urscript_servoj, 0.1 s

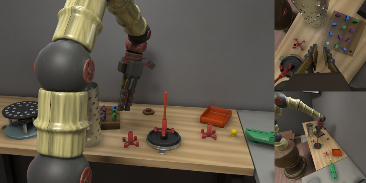R joints 25 16 21 86 11 67 -138, 558 -189 106, -7 23 -97, 95 31 0, 19. Torso joints 124. Base. Camera -527 -82 606, 91 -14 -38, -15 -99 0
servoj([0.4368, 0.2779, 0.3587, 1.4999, 0.1998, 1.1764, -2.4146])
rq_move(219)
set_torso([0.124])
set_base([0.000, 0.000, 0.0000])

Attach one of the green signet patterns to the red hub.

servoj([0.4022, 0.3210, 0.3477, 1.4553, 0.1875, 1.2254, -2.5282])
